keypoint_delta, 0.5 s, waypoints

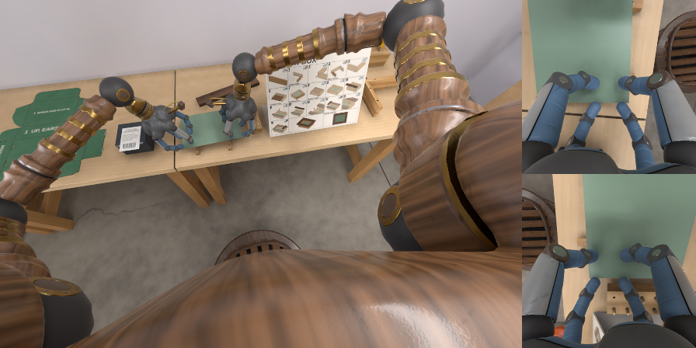R -105 686 532, -21 98 -5, 49 15 86, 58, tips 0 -37 179, 38 0 179, -2 40 180, -39 2 180. L -317 681 478, 34 93 9, 82 -25 -52, 51, tips 0 35 179, 35 0 179, 0 -36 179, -35 -1 179. Base. Camera 744, 0 91 42, 100 0 0

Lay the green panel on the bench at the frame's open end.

R498492496500499512483498484t500500500i501500500m509491496r509489496 L504494497490502509516496493i500500500m507508497r507509498 B500500500
